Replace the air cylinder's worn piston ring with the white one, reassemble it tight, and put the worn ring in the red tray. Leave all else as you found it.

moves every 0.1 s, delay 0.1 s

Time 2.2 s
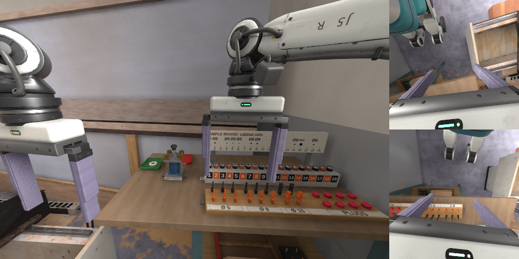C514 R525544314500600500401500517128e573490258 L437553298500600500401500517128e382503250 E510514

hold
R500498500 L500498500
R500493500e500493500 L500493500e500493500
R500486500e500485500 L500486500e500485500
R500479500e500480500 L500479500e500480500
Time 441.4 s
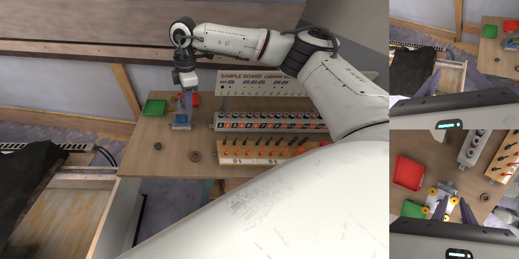C550 R493591352500600500528500404036e564529329 L389542279485587548595500530085e374524189 E474550

hold
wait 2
R500495500
R500489500
R500480500
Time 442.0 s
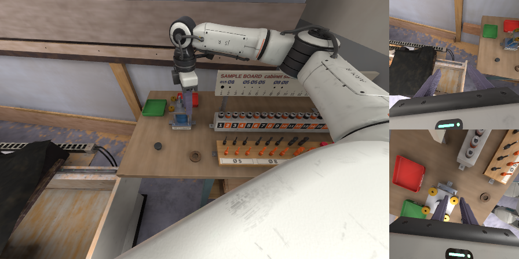C550 R493590352500600500527500404036e564528329 L389542279485587548595500530085e374524189 E474550

R500473500
R500471500
R499472499500499500516
R496483495500495500500
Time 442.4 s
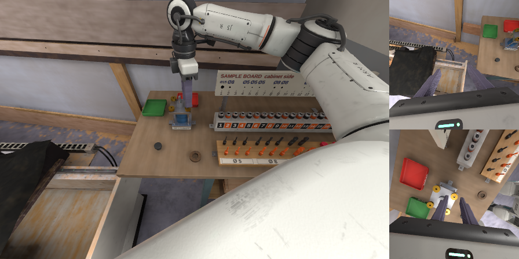C550 R493578352500600500528500404036e563523328 L389542279485587548595500530085e374524189 E474550

R490496491500490500500
R480510483500482500500
R473521476500475500500
R469527473500471500500
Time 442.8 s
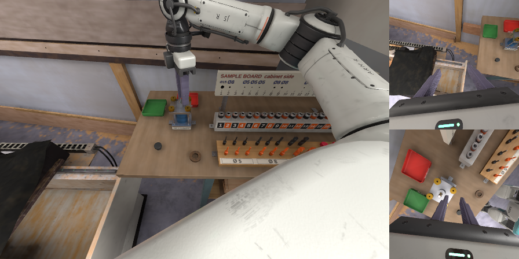C550 R487578346500600500547500412045e558524329 L389542279485587548595500530085e374524189 E474550

R468527472500470500500
R468527472500470500500
R468527472500470500500
R469526473500471500500
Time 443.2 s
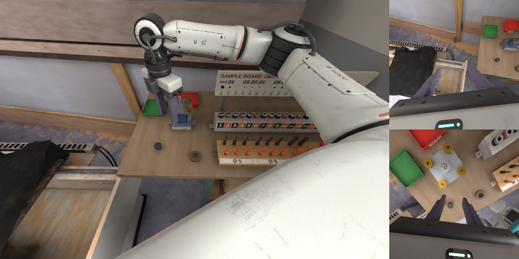C550 R471592332500600500584500446052e546529328 L389542279485587548595500530085e374524189 E474550

R472526475500474501500
R479527481500481501500
R487528488500488500500
R494525495500494500500
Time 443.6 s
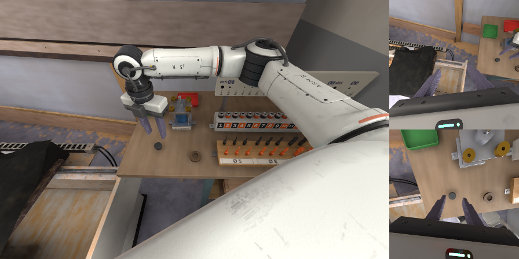C550 R462602324500600500596500473052e537535326 L389542279485587548595500530085e374524189 E474550

R498520499
R500512500
hold
hold
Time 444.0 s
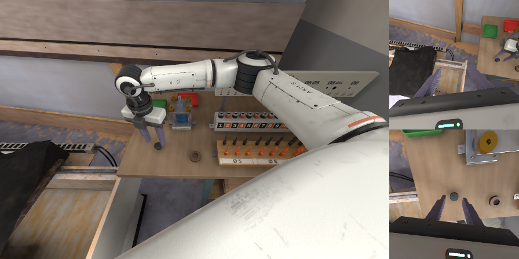C550 R461609323500600500597500476052e536538326 L389542279485587548595500530085e374524189 E474550

hold
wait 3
R500508500
R500516500
R500519499
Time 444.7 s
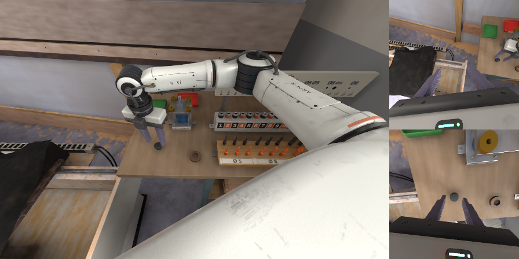C550 R461612323500600500597500476052e536540326 L389542279485587548595500530085e374524189 E474550

R500517499
R500513500
R499508500
hold
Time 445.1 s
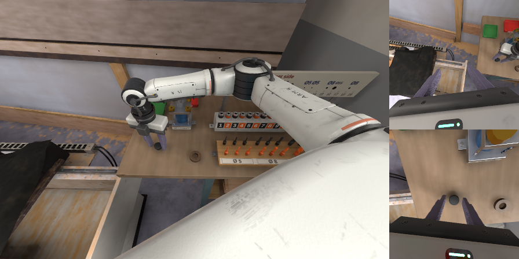C550 R461618323500600500597500476052e536543326 L389542279485587548595500530085e374524189 E474550

R500501500
R501500500500500501460
R501500500500500501460
R500500500500500500460
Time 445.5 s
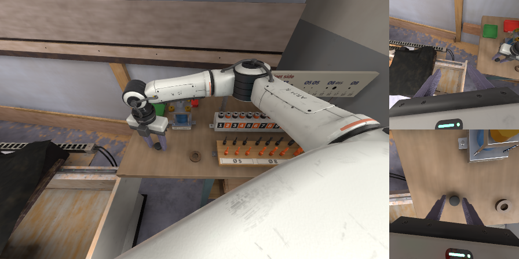C550 R462619323499600500597501476052e537543326 L389542279485587548595500530085e374524189 E474550

R499500500500500500460
R500500500500500500490
R500500500500500500490
R500500500500500500490
hold
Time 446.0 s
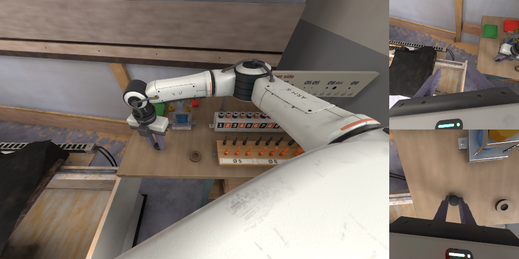C550 R461619323499600500597501476029e536543326 L389542279485587548595500530085e374524189 E474550

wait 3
R500494500
R500487500e500490501
R500477500
R501468501
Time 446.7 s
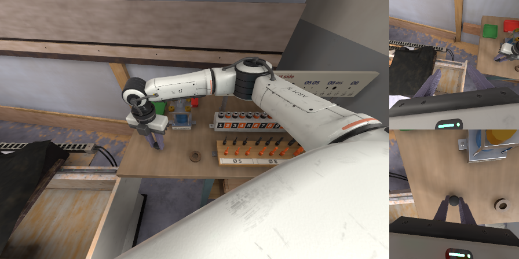C550 R461615323499600500597501476029e537540326 L389542279485587548595500530085e374524189 E474550

R504461506
R508458512499500499500
R514459522
R520463531
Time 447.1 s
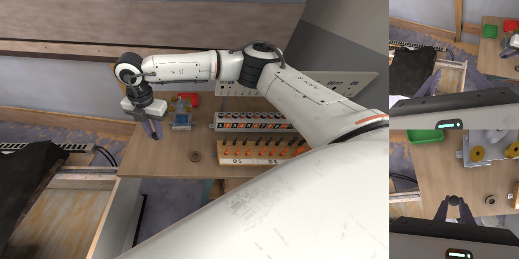C550 R464598326500600500597500476029e540531327 L389543279485587548595500530085e374524189 E474550

R523468536500500500500
R524472537
R524474537
R524474537
